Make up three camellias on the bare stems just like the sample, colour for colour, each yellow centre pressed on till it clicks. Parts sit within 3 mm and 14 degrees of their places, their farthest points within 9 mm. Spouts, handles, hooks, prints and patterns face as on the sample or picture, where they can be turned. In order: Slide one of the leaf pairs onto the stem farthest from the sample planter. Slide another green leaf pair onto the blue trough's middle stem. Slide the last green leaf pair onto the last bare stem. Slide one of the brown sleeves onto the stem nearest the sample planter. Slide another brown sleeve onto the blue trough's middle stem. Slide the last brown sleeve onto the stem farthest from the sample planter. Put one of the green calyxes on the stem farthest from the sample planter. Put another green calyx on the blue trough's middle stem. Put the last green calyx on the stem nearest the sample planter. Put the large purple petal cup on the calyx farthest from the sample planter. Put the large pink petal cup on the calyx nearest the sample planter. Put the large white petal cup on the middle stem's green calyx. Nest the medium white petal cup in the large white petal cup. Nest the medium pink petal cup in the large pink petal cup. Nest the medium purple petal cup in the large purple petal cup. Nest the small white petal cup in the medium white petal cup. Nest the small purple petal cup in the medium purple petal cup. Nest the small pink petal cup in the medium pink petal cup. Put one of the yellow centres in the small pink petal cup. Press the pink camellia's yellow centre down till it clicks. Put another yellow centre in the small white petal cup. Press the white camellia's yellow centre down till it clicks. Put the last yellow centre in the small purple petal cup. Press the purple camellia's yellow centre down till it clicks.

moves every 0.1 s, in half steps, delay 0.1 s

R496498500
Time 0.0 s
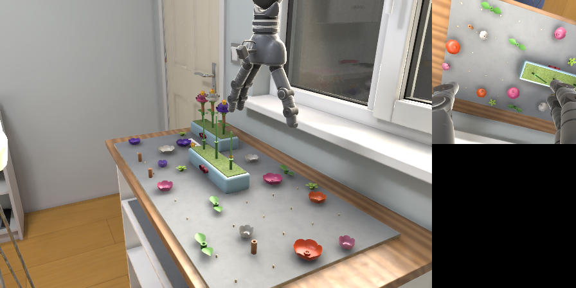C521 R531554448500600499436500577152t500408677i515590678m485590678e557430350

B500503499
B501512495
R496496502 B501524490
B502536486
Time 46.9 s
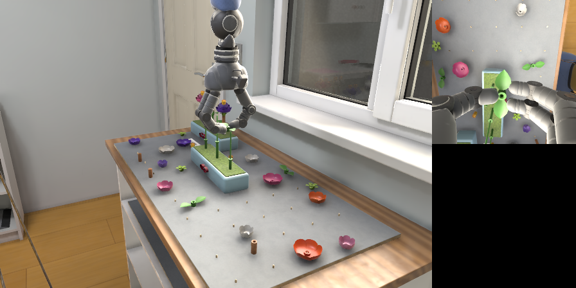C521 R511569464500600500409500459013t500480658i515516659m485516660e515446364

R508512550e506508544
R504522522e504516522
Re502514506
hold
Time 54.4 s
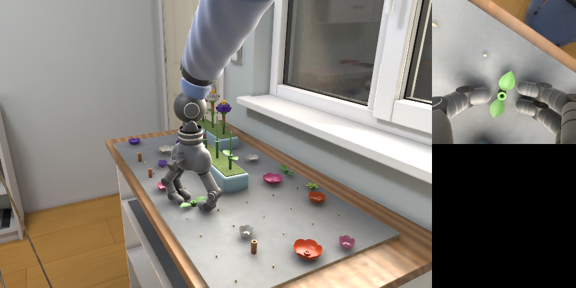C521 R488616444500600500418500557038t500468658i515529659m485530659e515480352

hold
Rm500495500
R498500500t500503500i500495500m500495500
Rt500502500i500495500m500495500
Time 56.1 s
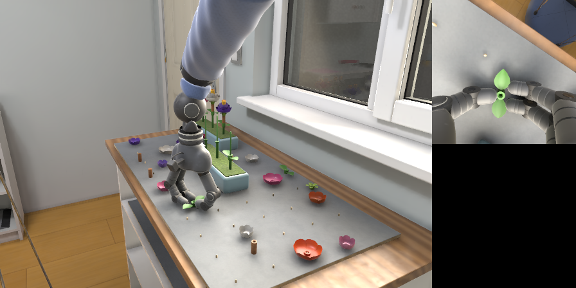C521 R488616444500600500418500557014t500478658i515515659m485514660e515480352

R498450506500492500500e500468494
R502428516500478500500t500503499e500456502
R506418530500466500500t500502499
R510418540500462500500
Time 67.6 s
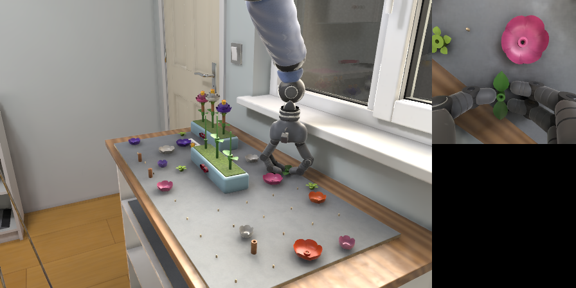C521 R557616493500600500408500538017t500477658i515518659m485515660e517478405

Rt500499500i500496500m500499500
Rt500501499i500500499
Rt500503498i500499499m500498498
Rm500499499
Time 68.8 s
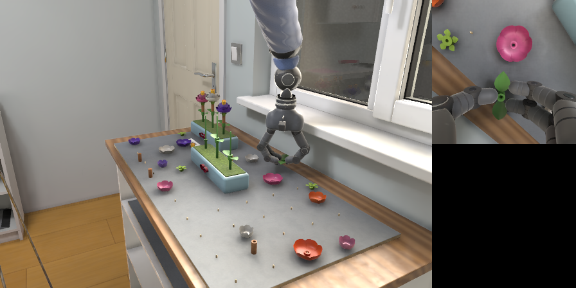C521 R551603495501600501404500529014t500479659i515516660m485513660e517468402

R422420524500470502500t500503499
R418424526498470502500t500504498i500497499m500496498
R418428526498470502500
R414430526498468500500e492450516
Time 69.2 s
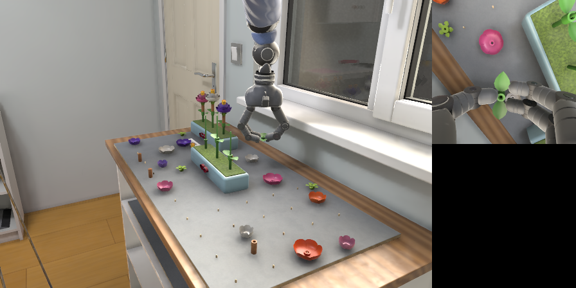C521 R536589500500600501400500509013t500479659i515516660m485513660e517459401

R414432526500470500500e490448518
R410434528500470502500m500497499e490456520
R408438528498470502500
R404442530498470502500
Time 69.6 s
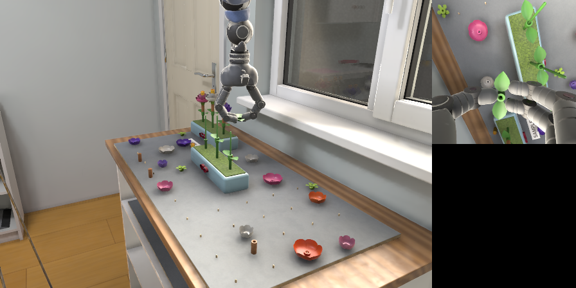C521 R518575505501600501401501486013t500479659i515516660m485513660e515447404

R402456530498470502500
R402472530500470502500
R418498526500474502500t500503499i500498499e492496536
R452524516500482502500
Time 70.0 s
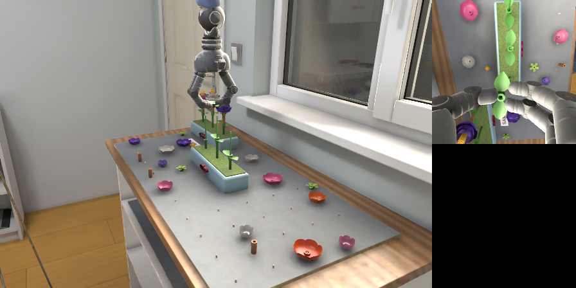C521 R498567511500600500406501465013t500479659i515516660m485513660e512441410

R478530506500490502500
R492518500
R498502500500498500500
hold
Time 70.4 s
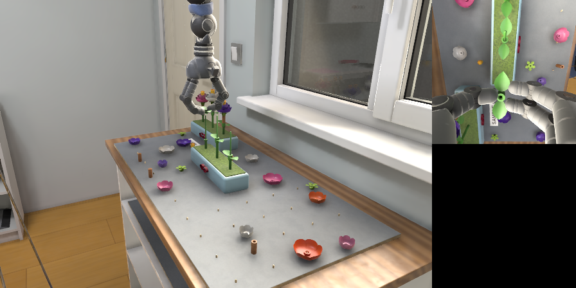C521 R494572512500600500409500459013t500479659i515516660m485513660e512443414

hold
hold
R496502500504498498500
R496504496506496498500
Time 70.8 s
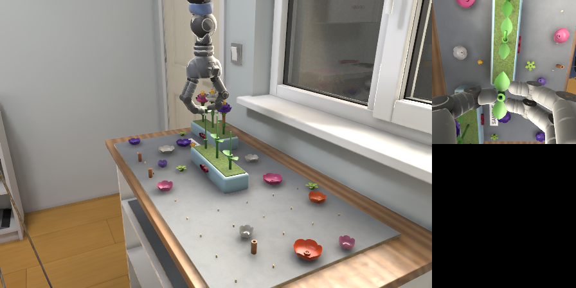C521 R494572512500600500409500458013t500479659i515516660m485513660e512443415

R498502496504496498500
hold
R496498502
hold
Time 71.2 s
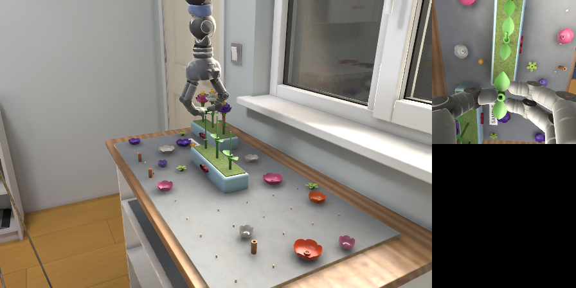C521 R494573512501600503410502456013t500479659i515516660m485513660e513443412

hold
R496500500
R496504500500498502500
R496508500
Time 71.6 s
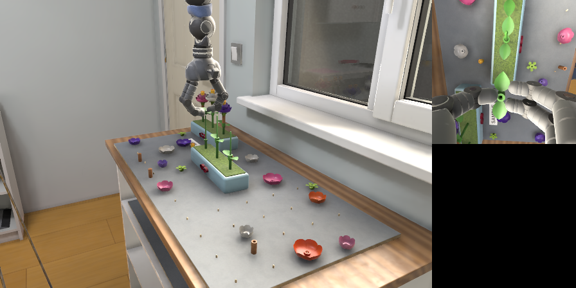C521 R493573512500600503410502456013t500479659i515516660m485513660e513444412

R498514500
R498528500
R496546502
R496564502e504540514
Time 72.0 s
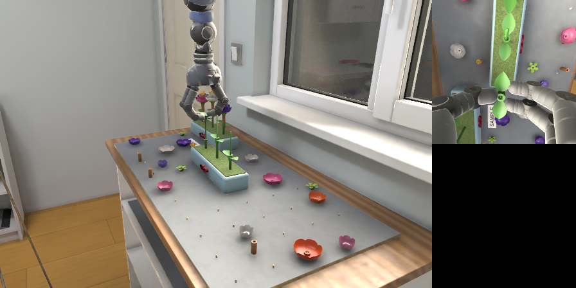C521 R493580512500600503411501455013t500479659i515516660m485513660e513449413

R498572500
R496564500
R496546500
R498524500
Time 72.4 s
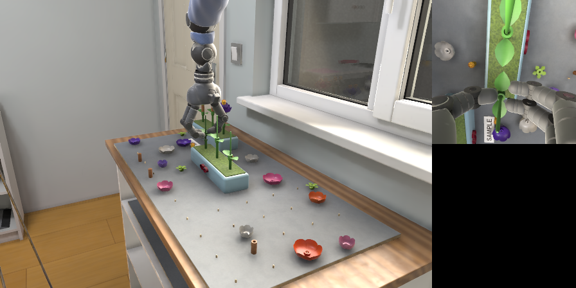C521 R493593512500600503411501455013t500479659i515516660m485513660e514455416

hold
hold
hold
Rt500495507i500506506m500505506
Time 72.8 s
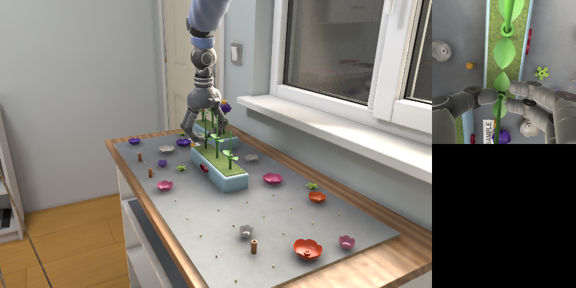C521 R493595512500600503411501455013t500479659i515516660m485513660e514458416

Rt500475518i500530519m500531519
Rt500445521i500548522m500552523
Rt500438511i500562512m500566512
Rt500456502m500551500
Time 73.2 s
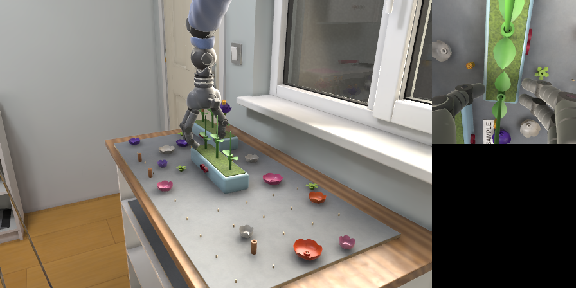C521 R493595512500600503411501455084t500443680i515550681m485550682e514458416

hold
Rt500491497i500513497m500513496
Ri500508498
R496494502t500501498i500498498m500497499
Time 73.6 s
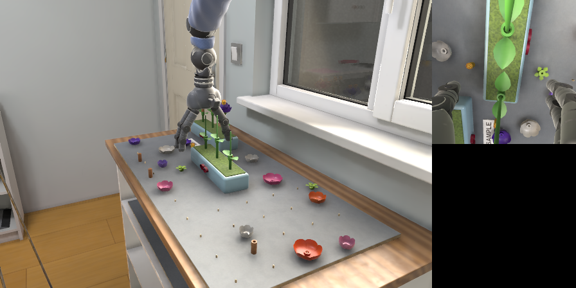C521 R493595512500600503411501455152t500410678i515587679m485589679e514458416

R496476502t500511500i500489500m500489500
R498454500t500513500i500489500m500488500
R498442500t500512500i500489500m500489500
R498438500t500507499i500489499m500489499
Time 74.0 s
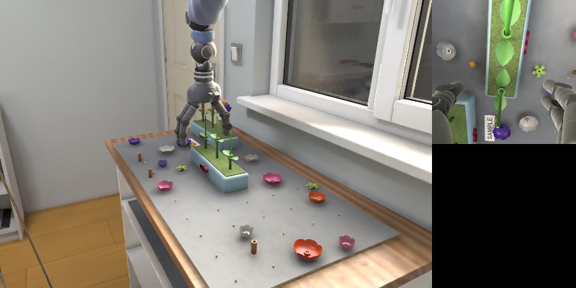C521 R494589512500600503411501455135t500421677i515578679m485579679e514455415

R496436502498500500500t500506500i500489500m500489500e494460498
R498436502t500505500i500489500m500489500e494458496
R496438502t500506500i500488500m500488500e494462494
R494440500t500507500i500489500m500488500
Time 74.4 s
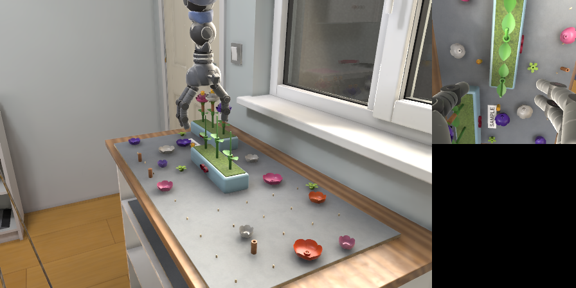C521 R493575512500600503410501455114t500428677i515564678m485566678e513446413

R480452502t500508500i500489500m500489500
R464468504498500500500t500509500i500488500m500488500
R450490508496500502500t500509500i500488500m500488500
R444504508496500502500t500509500i500488500m500488500
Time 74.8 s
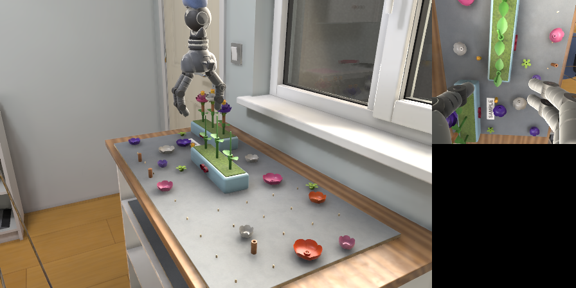C521 R489567512500600502410501456091t500438677i515551678m485552678e512440413

R442514508496500500500t500509500i500488500m500488500
R440518508496500500500t500509500i500488500m500488500
R440520506496500502500t500510500i500488500m500488500e494514534
R442520506t500511500i500488500m500488500e494514532
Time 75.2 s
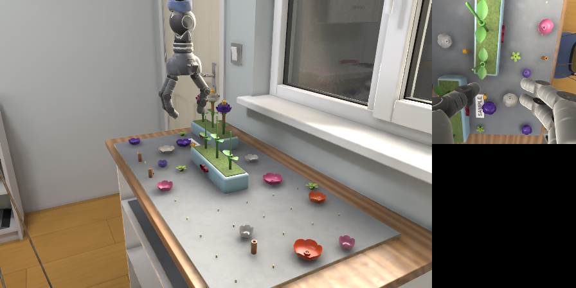C521 R475571514499600499410499456063t500450677i515535678m485536678e510442422

R444522506498500502500t500512500i500488500m500488500
R444524506496500502500t500512500i500495500m500495500
R444526508t500512500i500494500m500494500
R444526508498500502500t500513500i500497500m500496500
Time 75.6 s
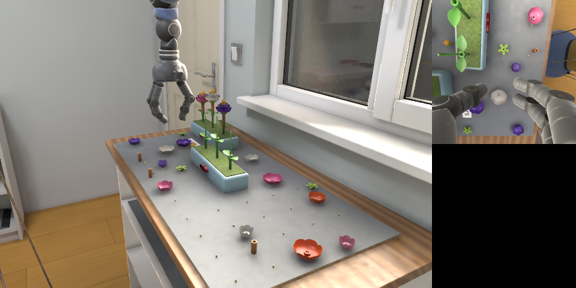C521 R463577515498600497410497456039t500464677i515525678m485526678e508446430

R444526506498500502500t500509500i500499500m500499500
R446528506496500502500t500511496i500491497m500490497
R446530506t500504500i500499500m500499500
R448530506496500502500t500510497i500492498m500492498e486524540
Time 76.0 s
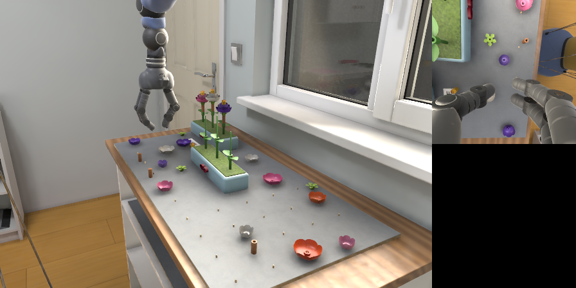C521 R453582516497600495410495456023t500475675i515520677m485521677e507451436

R450532506t500520493i500486495m500486495
R450534506498500500500t500499501i500503501m500503501
R452538506498500500500
R458540506496500502500
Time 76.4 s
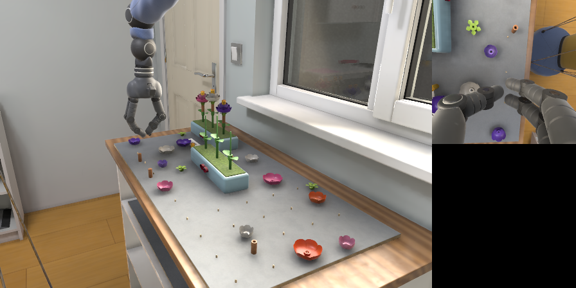C521 R443590517496600493411494456007t500485673i515514676m485515676e504456444

R466544504
R476540502
R486524500500500500500
hold
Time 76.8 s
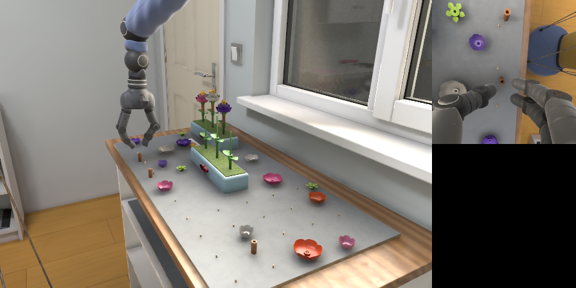C521 R437599518495599491411492456023t500476677i515522678m485523678e501465451

hold
R498520502
R500542506
R500546504e500532506
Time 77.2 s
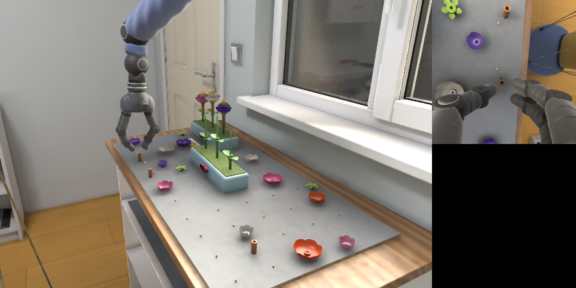C521 R437602518495599491411492456024t500476677i515522678m485523678e501466451

R500538502500500500500e498522506
R498522500e500516502
hold
R498498500
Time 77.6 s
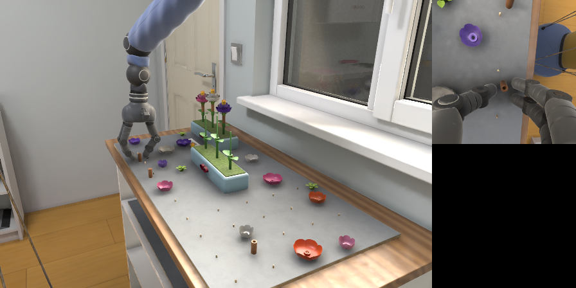C521 R437609518495599490411491456024t500476677i515522678m485523678e500472452

hold
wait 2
Rt500505500i500495500m500495500
hold
Rt500505500i500495500m500495500
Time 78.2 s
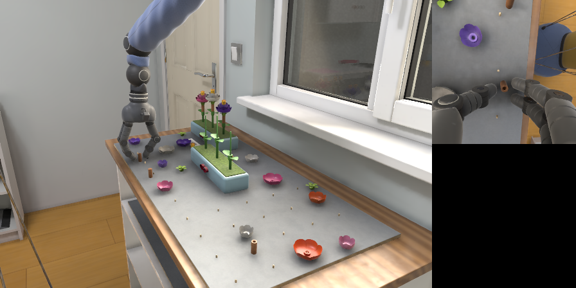C521 R437609518495599491411491456023t500477677i515522678m485522678e500472452

Rt500505500i500494500m500494500
Rt500505500i500495500m500495500
Rt500505500i500494500m500495500
Rt500505500i500494500m500494500
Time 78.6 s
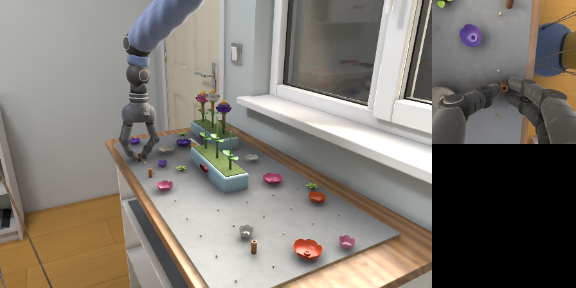C521 R437609518495599491411491456009t500484677i515515678m485515678e500472452

Rt500500499i500499500m500494500
Rt500499500m500494500
Rt500503499i500496498m500499499
Rt500507498i500494498m500498498
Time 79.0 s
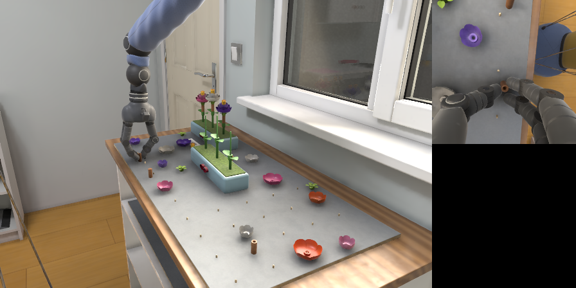C521 R437609518495599491411491456004t500485677i515513679m485509678e500472452

Rt500510496i500492497m500497497
R498488500i500492497m500497498
R498472500t500507497
R510452500t500506498i500491497
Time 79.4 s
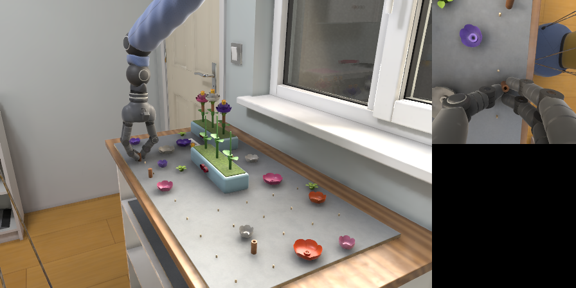C521 R437609518495599491411491456000t500488676i515513679m485506676e500471452

R530434498
R554424498500502500500
R568422496e520438450
R576424496e518438448
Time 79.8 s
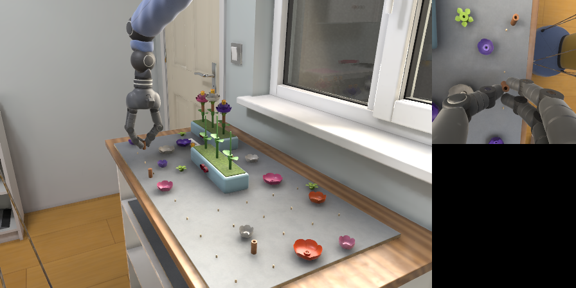C521 R444596518495599491410492456000t500488676i515513679m485506676e503462446

R578426496e516442448
R580428496498502500500e512448452
R582428496e510450454
R586432496e508456456
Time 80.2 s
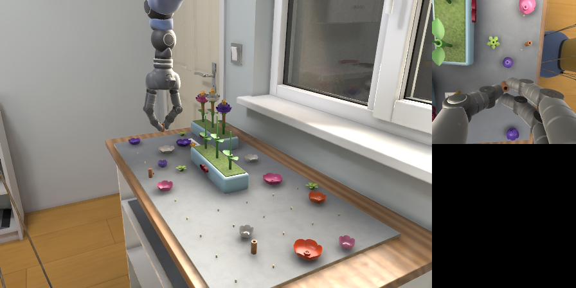C521 R461580517495599491410491457000t500488676i515513679m485505676e507449435

R586434496e506458458
R590440494500502498500e504462460
R590448494e502466468
R578470496
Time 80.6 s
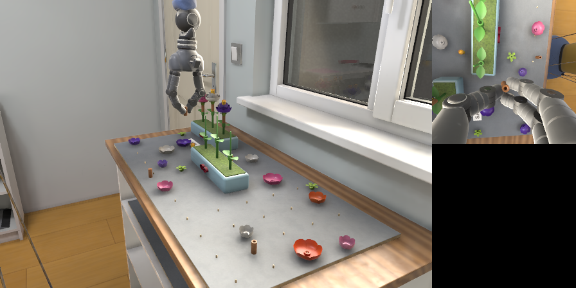C521 R480567515494599491410491458000t500488676i515513679m485505676e508439426

R552498498
R528516500
hold
hold
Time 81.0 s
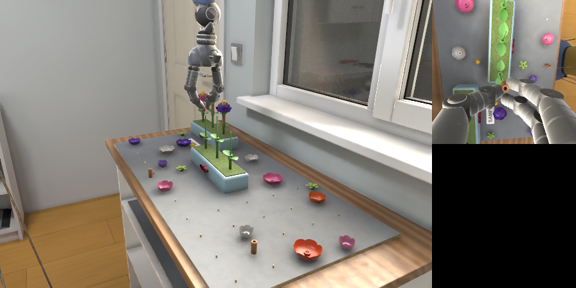C521 R493565515494599491410491458000t500488676i515513679m485505676e509438422

R496496500500502500500
hold
hold
R500504502496500500500e492494522
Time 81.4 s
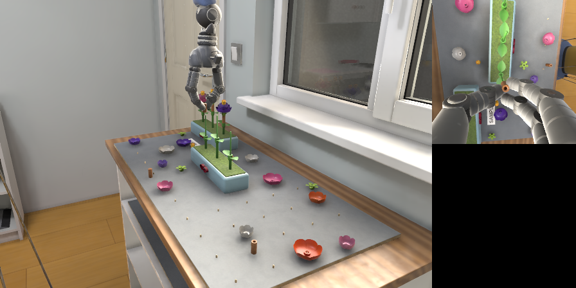C521 R493565515494599491409491459000t500488676i515513679m485505676e509438422

R500508502490500500500e484488540
R498506504e488494532
hold
hold
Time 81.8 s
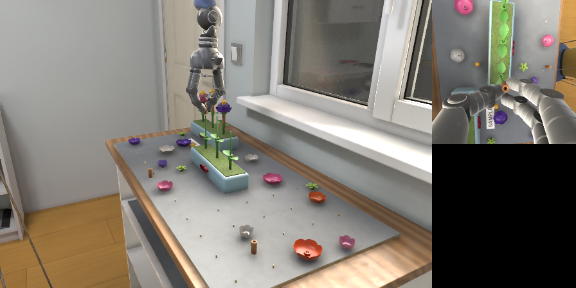C521 R494567515494599486409489460000t500488676i515513679m485505676e507436427

hold
Rt500505498i500490496
hold
R496500502
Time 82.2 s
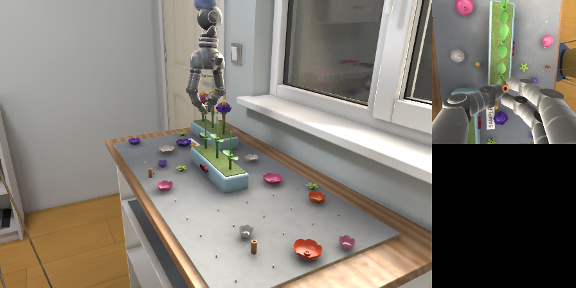C521 R494567515494599487409489460000t500488676i515513679m485505676e507436427

R496504502
R496508500498500500500
R498512500
R498524500
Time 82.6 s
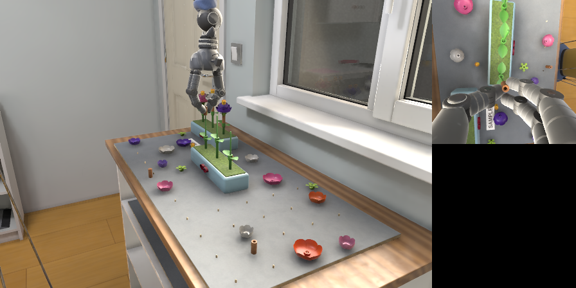C521 R494568515494599486409489460000t500488676i515513679m485505676e507437428

R496538500
R496554500
R496562502
R496554502
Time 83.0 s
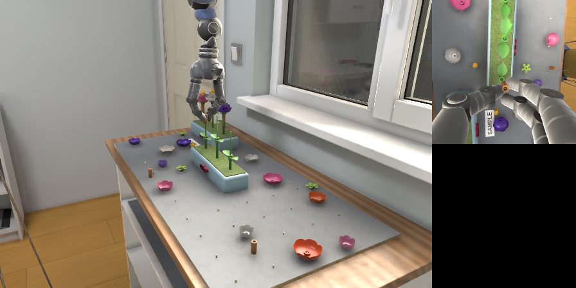C521 R494578515494599485409488460000t500488676i515513679m485505676e508445431

R498536500
R498518498
hold
hold
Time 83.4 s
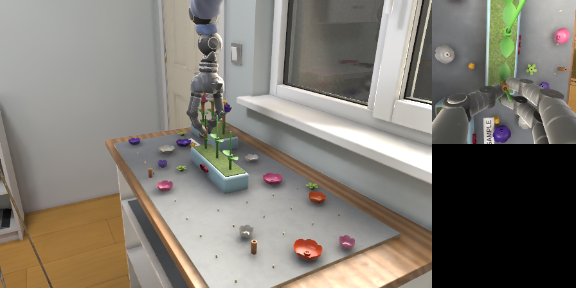C521 R494585515494599485409488460000t500488676i515513679m485505676e508449431

hold
Rt500504499i500492497
Rt500501500i500497499
Rt500499500i500501500m500501500
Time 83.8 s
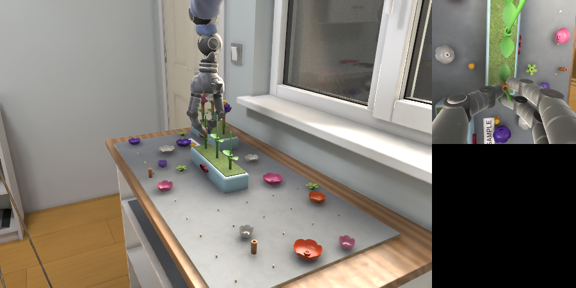C521 R494585515494599486409489460000t500488676i515513679m485505676e508449431

Rt500498500i500502500m500503500
Rt500497499i500503499m500504500
Rt500496499i500504499m500505500
Rt500490500i500509500m500512502
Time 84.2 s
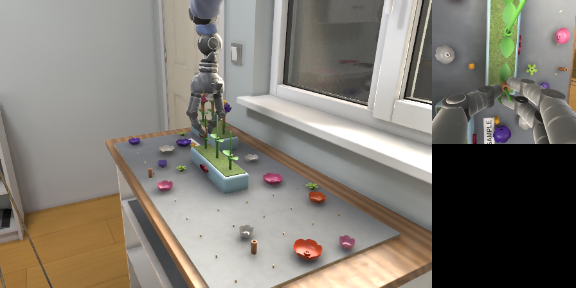C521 R494585515494599486409489460003t500486676i515515679m485507676e508449431

Ri500507500m500512502
Rt500494501m500510502
Rm500506501
R496494502
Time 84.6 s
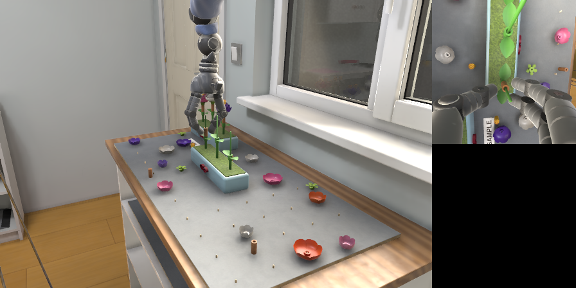C521 R494585515494599486409489460021t500477676i515522678m485519677e508449431

R496472502e496480500
R498444500
R498416500
R494402498
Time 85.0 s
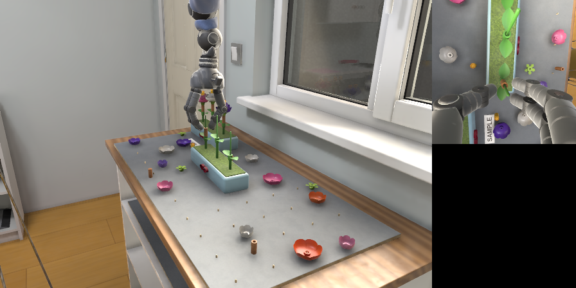C521 R494580515494599486409489460023t500476677i515523678m485522678e508444430

R480402490500500500500
R462416480502500500500e486428476
R440460464e488438478
R422502452e500476478
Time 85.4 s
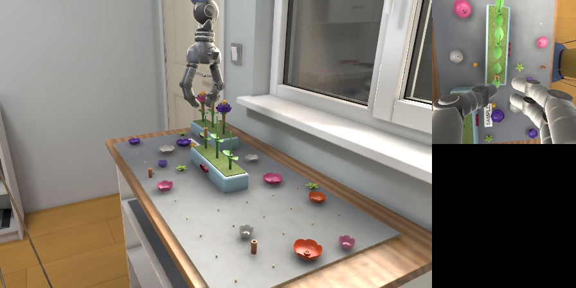C521 R489559511495599487409490460023t500476677i515523678m485522678e505427423

R418540448500500500500e512520482
R422554452502500500500e516538484
R426562456502500502500e524564482
R428568458502500502500e524572488
